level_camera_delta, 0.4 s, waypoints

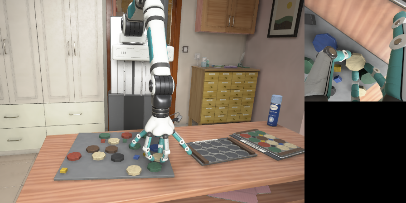R 36 387 722, 0 100 0, -22 0 -98, 43, tips 0 -29 146, 107 -35 134, 18 24 146, -17 24 146, -107 -35 134. Base. Camera 412, 1 26 97, 100 -4 0

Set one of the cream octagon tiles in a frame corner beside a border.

R529472503500489500485t500504498i494502505m498497499r502497499l507502505 B500500500
